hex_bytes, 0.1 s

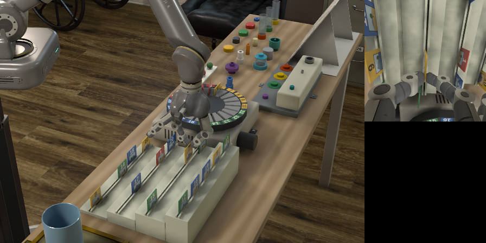R 23 967 1409, 0 100 0, -90 0 44, 0, tips 0 -12 175, 30 119 161, 0 9 177, -30 118 163. Base. Camera 1104, 0 54 84, 100 0 0

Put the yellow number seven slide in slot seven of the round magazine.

78F80F71F7EA7FD81AFFF8008008008007D98208008008008007E380E800800800
